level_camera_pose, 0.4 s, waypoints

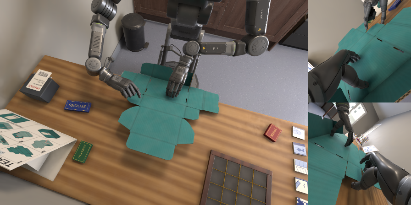R -100 714 356, 37 84 -39, 85 -48 -23, 48, tips 15 3 124, 15 90 125, 6 43 74, -10 40 67, -22 39 59. L 106 750 420, -9 95 -28, 46 29 84, 82, tips 15 2 124, 21 -95 126, 4 -96 125, -12 -96 122, -28 -97 106. Base. Camera 1590, 1 91 41, 100 -1 0
R475678339537584461585452477048t500500500i500500500m500500500r500500500l500500500 L526687355491595472546529584082t500500500i500500500m500500500r500500500l500500500 B500500500

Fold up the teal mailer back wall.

R477683338537584460585452478044t500503500i500498500r500500499 L527688355490594467546533582083t501501500i500501500r500499500
